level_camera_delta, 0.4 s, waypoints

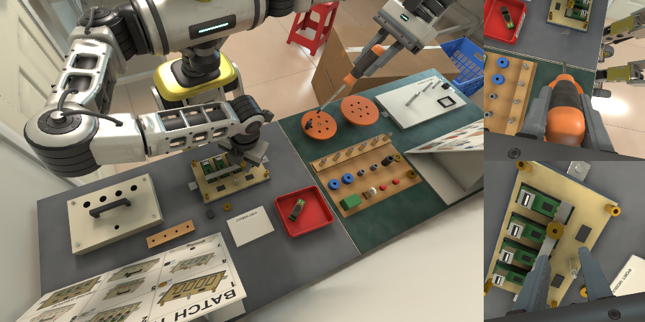R 25 573 301, 0 100 0, 88 0 -47, 32. L 302 365 457, -45 87 -20, -40 0 91, 29. Base. Camera 1451, 4 88 48, 100 -5 0

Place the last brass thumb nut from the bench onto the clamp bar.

R475502418499419500500 L500500500500500500473 B500500500
